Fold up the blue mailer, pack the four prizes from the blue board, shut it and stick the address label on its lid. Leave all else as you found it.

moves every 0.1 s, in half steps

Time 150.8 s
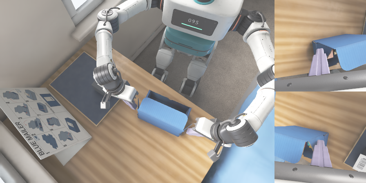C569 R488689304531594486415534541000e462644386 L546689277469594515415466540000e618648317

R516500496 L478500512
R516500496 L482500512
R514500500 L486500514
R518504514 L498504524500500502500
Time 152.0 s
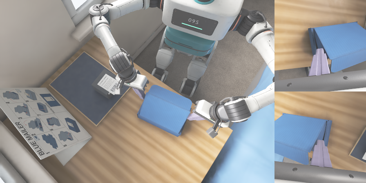C569 R499698319530594485415533542000e451648397 L551697295469594514415466541000e635652318

R518542522 L506544528
R516546518e488514514 L504546524
R514546514 L502546522
R512546512 L502546518
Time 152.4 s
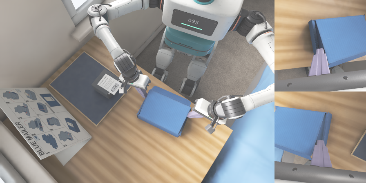C569 R501706323530594485415533542000e448651400 L552706298470594514415467541000e640657318

R510542508 L500542514
R506514500 L496514506
R504482494 L492482500
R502466488 L490466494
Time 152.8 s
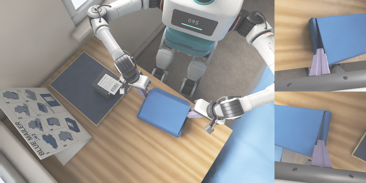C569 R501709324530594485416533542000e447653401 L553708299470594515415467541000e641658319

R500466488 L492466494
R492476496 L502476492
R482488508 L516488492
R474492512 L526492488
